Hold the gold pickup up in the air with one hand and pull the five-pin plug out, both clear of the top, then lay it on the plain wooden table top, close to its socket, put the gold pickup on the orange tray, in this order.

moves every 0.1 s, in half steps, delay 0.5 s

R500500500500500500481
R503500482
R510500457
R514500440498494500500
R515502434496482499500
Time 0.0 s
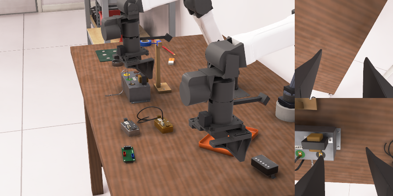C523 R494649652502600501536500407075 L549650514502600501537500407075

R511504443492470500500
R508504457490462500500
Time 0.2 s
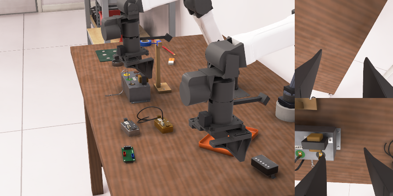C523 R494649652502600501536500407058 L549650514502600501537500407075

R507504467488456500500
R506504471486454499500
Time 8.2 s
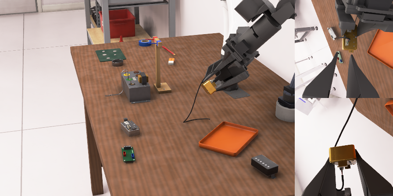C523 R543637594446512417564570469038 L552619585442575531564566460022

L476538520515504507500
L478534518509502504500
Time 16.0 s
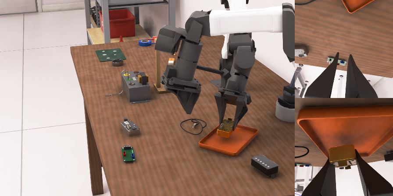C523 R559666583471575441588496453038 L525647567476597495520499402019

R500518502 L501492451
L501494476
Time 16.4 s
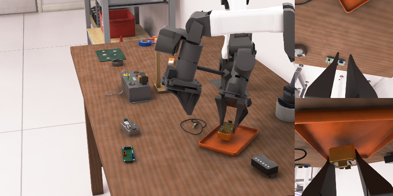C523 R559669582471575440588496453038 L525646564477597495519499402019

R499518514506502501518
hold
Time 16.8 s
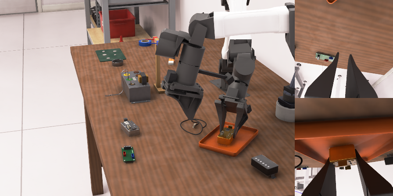C523 R559671580471572437588494453038 L525646555477597495519499402019

R506514513
R506496522
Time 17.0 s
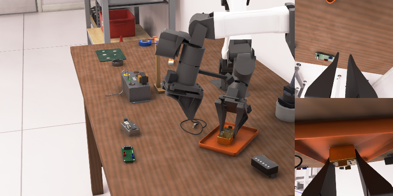C523 R559671580471571436588494453038 L525646555477597495520499402019

R510470534
R511436549
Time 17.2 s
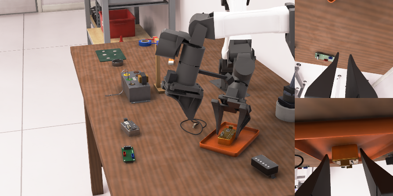C523 R558671580470571437588495452056 L525646555477597495520499402019

R512408555
R505396566
R500396571
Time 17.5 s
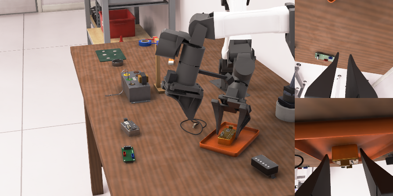C523 R558671580470571437588495452056 L525646554477597495520499402019

R497414567
R499436555
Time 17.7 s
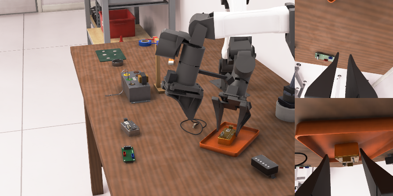C523 R559668583470573438588495452056 L525646554477597495520499402019

R499462535
R499480518
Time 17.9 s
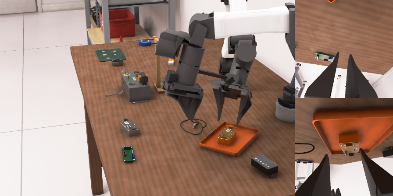C523 R560660588471573439588496453056 L525646554477597495520499402019

hold
hold
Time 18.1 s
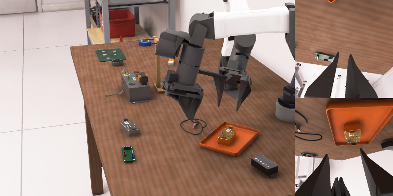C523 R560652594470573439588496452056 L525646554477597495520499402019

hold
hold
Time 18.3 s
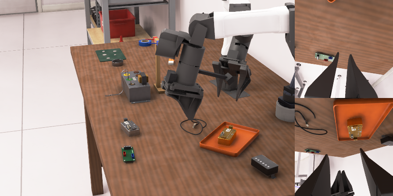C523 R560647599471573439588496452056 L525646555477597495520499402019

hold
hold
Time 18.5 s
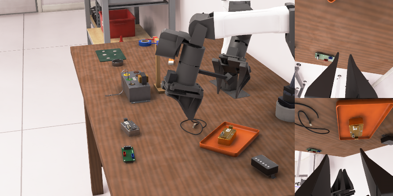C523 R560646600470574439588496452056 L525646554477597495520499402019

hold
hold
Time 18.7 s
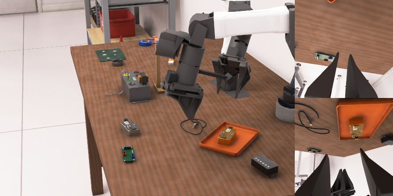C523 R560646600470574439588496452056 L525646554477597495520499402019

hold
hold
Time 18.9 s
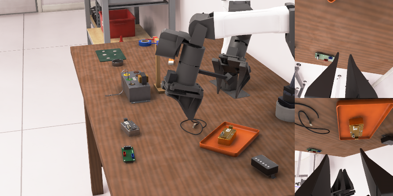C523 R560646600470574439588496452056 L525646554477597495520499402019

hold
hold
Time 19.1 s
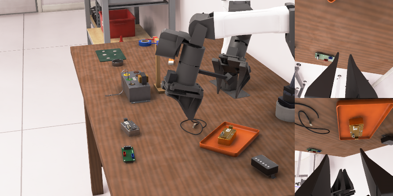C523 R560646600470574439588496452056 L525646554477597495520499402019

hold
hold
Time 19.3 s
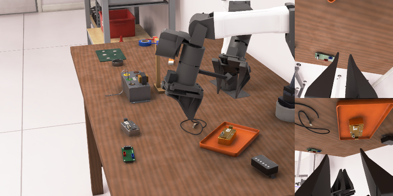C523 R560646600470574439588496452056 L525646554477597495520499402019

done
